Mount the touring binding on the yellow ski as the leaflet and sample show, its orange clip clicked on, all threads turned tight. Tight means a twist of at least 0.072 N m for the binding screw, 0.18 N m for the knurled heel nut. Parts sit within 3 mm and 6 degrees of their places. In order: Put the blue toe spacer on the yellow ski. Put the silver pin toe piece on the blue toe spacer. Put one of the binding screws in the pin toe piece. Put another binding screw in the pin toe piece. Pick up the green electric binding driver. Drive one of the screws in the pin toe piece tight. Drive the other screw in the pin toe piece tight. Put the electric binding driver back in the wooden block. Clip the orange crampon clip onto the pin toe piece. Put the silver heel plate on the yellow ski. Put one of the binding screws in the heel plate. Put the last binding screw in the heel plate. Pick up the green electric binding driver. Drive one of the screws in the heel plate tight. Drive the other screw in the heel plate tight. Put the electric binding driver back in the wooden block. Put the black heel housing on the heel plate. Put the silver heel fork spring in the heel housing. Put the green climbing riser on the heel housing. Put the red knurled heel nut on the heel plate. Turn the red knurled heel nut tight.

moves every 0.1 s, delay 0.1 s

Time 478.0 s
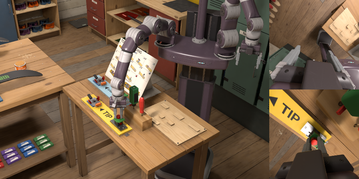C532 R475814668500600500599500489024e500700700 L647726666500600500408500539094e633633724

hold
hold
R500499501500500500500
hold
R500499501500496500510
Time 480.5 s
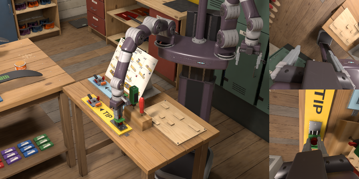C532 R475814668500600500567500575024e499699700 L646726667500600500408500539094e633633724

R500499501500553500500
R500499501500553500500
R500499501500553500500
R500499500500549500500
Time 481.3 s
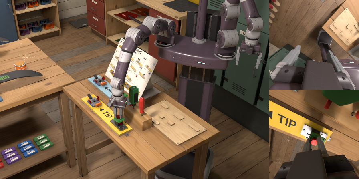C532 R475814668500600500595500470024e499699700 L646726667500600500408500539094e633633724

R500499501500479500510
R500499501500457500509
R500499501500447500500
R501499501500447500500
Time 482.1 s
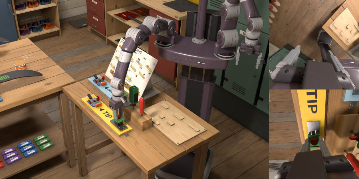C532 R475814668500600500566500576033e500699700 L646726667500600500408500539094e633633724

R500499501500447499500
R501499501500447499500
R501499501500447500500
R500499500499454500481
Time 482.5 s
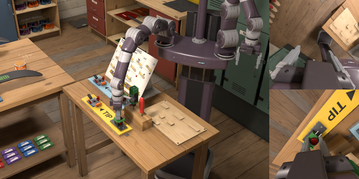C532 R475814668500600500495500600033e499700700 L646726666500600500408500539094e633633724

R500499500500490500500
R500499501500529500500
R501499501500549500500
R501499501500553500500
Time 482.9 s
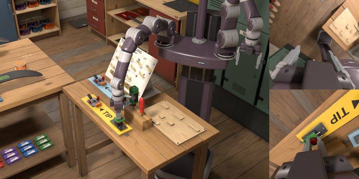C532 R475814668500600500496500600024e500700700 L646726666500600500408500539094e633633724

R501499501500553500500
R501499501500552500500e498498497 Le499500500
R501499501500552500500
R500499501500553500500
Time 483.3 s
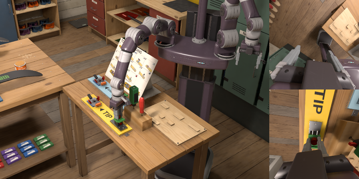C532 R475814668500600500566500575024e499699700 L646726667500600500408500539094e633633724

R500499501500553500500
R500499501500553500500
R500499501500553500500
R500499501500550500500
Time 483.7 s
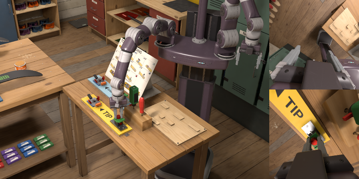C532 R475814668500600500600500508024e499699699 L647726666500600500408500539094e633633724

R500499501500531500500
R500499501500512500500
hold
hold
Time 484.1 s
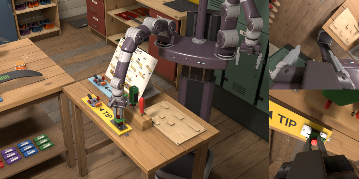C532 R475814668500600500595500470024e499699699 L647726666500600500408500539094e633633724

R500499501500478500510
R500499501500457500500
R500499501500448500500
R501499501500448500500
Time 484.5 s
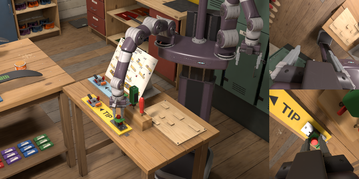C532 R475814668500600500600500509034e499699700 L646726666500600500408500539094e633633724

R501499501500447500500
R501499501500447500500
R500499501500447500500
R500499501500447500500
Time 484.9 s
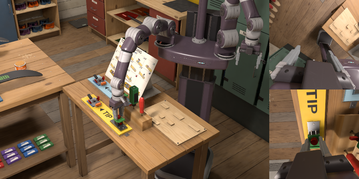C532 R475814668500600500566500576034e499699700 L646726666500600500408500539094e633633724

R500499501500447500500
R501499500500447500500
R501499500500447500500
R501499501500454500480
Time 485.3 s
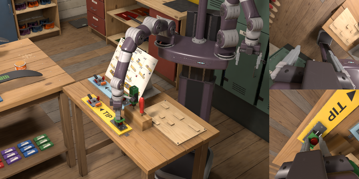C532 R475814668500600500494500600034e499699700 L646726666500600500408500539094e633633724

R500499501500490500500
R500499501500529500500
R500499501500549500500
R500499501500553500500
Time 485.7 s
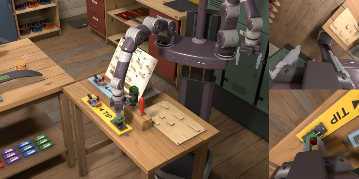C532 R475814668500600500495500600024e499699700 L647726666500600500408500539094e633633724

R500499501500553500500
R500499501500553500500
R500499501500553500500
R500499501500553500500
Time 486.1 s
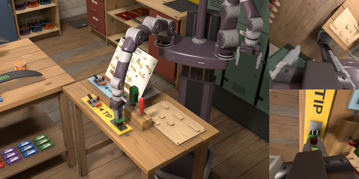C532 R475814668500600500566500575024e499699700 L647726666500600500408500539094e633633724

R500499501500553500500
R500499501500553500500
R500499501500553500500
R500499501500549500500
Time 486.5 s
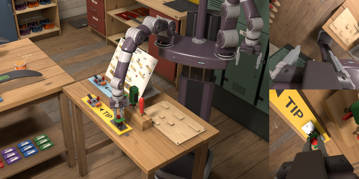C532 R475814668500600500600500508024e499699700 L647726666500600500408500539094e633633724

R500499501500532500500
hold
hold
hold
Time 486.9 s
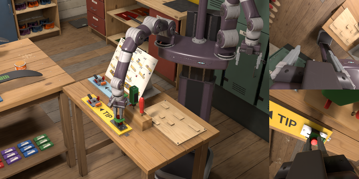C532 R475814668500600500596500470024e499699700 L647726666500600500408500539094e633633724

R500499501500479500510
R500499501500457500500
R500499501500448500500
R501499501500447500500
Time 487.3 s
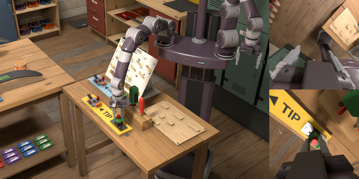C532 R475814668500600500600500509034e499699700 L646726666500600500408500539094e633633724

R501499501500447500500
R501499501500447500500
R500499501500448500500
R500499501500448500500
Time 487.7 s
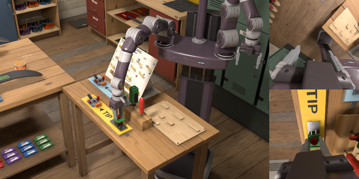C532 R475814668500600500565500576034e500699700 L646726666500600500408500539094e633633724

R500499501500447500500
R501499501500447500500
R501499501500447500500
R501499500500454500481
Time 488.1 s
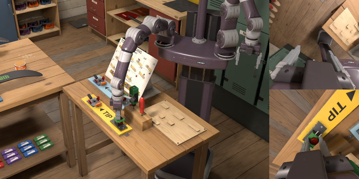C532 R475814668500600500495500600034e500699700 L646726666500600500408500539094e633633724

R500499500500490500500
R500500501500529500500
R500499501500549500500
R500499501500553500500
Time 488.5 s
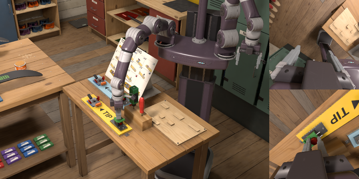C532 R475814668500600500496500600024e500699700 L647726666500600500408500539094e633633724

R500499501500553500500e498499497 Le499500500
R500499501500553500500
R500499501500553500500
R500499501500553500500
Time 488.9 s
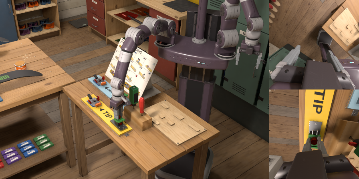C532 R475814668500600500566500575024e499699699 L646726666500600500408500539094e633633724

R500499501500553500500
R500499501500552500500
R500499501500553500500
R500499501500550500500
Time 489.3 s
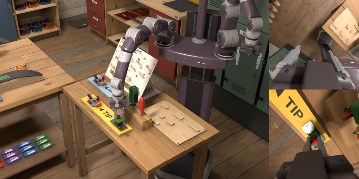C532 R475814668500600500600500508024e499699699 L647726666500600500408500539094e633633724

R500499501500532500500
hold
hold
hold
